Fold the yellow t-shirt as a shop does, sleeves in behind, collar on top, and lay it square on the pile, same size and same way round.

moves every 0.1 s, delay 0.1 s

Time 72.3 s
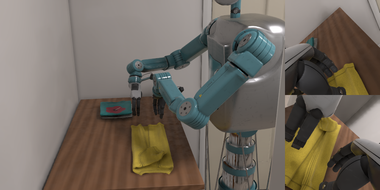C518 R490644625500600500495500400035t515522625i521572626m504572625e547596687 L517644617500600500518500402035t515478624i521428625m504428625e540606527

R497500498500493500500 L497499520501509500500e485481515
R497500499500495500500 L498499516501508500500e487483512
R499500499500497500500 L499499509e493490507
hold
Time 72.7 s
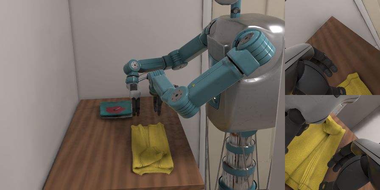C518 R489644624500600500504500400035t515522625i521572626m504572625e545595685 L516644625500600500505500400035t515478624i521428625m504428625e535599533

L500500500
hold
R500500500
hold
R500502500 L500502500e501505501
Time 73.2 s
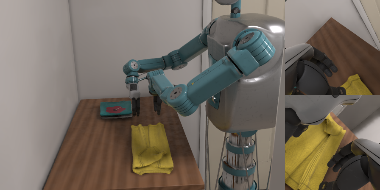C518 R489644624500600500504500400035t515522625i521572626m504572625e545595685 L516644625500600500505500400035t515478624i521428625m504428625e535599533

R500510500e501514498 L500510500e503515502
R500519500e501525497 L500518500e504526503
R500524500e501530497 L500524500500501499500e504531503
R499525500e500530497 L500526500e504532503
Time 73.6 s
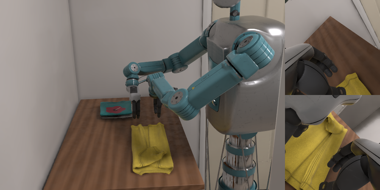C518 R489649624500600500504500400035t515522625i521572626m504572625e545601684 L516649625500600500505500400035t515478624i521428625m504428625e536605533

R499524500e500528498 L500524500500500500500e503530502
R500518500e499525500 L500518500e501528501
R500509500e499520502 L500510500e500523501
L500502500500500501500e500511501
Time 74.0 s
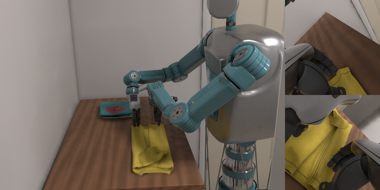C518 R489659624500600500504500400035t515522625i521572626m504572625e545615684 L516659625501600500504500400035t515478624i521428625m504428625e537621534

hold
hold
hold
hold
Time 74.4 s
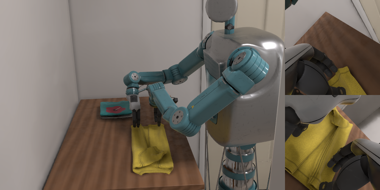C518 R489659624500600500504500400035t515522625i521572626m504572625e545615684 L516659625500600500504500400035t515478624i521428625m504428625e537621534

R501503500 L500503500
R501507500 L500507500
R500510500 L500511500
R500512500 L499512500
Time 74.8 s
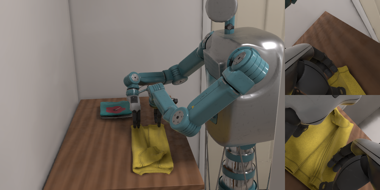C518 R489661624500600500504500400035t515522625i521572626m504572625e545616683 L516660625500600500504500400035t515478624i521428625m504428625e538621534

R500512500 L500512499
R500511500 L500511500500499500500
R500509501 L500509500
R500507501 L500508499
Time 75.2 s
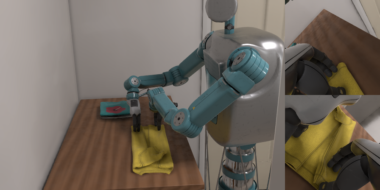C518 R489665624500600500504500400035t515522625i521572626m504572625e546617682 L516665626500600501505501400035t515478624i521429625m504428625e539622534

R500506501 L499506499
R500505501 Lm500500501
R500504501 L499505499
L499504498
R500503501 Lt501499500i500498501m500499501
L499504499
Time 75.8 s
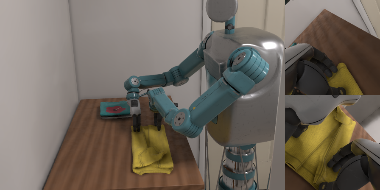C518 R489665624500600500504500400035t515522625i521572625m504572625e546617682 L516665626500600501505501400035t515479624i521429625m504429625e539623534

Lt501499500
Rm501501501 L500504499
Rt501501499
Lm500499500
hold
Li501498500
hold
Rt500503501i500495500m499495500 Lt500495500i500505500m500505500
Li500504500
Rt500503501i500494500m500495500 Lt500495500i500505500m500505500
